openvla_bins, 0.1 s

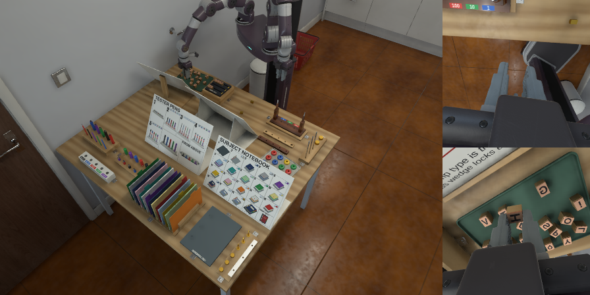R -235 -489 2154, 3 65 76, -63 -58 51, 19. L 341 -403 1813, 4 63 77, -70 -54 48, 23. Base. Camera 1420, -3 -64 -77

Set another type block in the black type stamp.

142 132 117 126 143 148 36 128 128 128 128 128 128 63 128 128 128
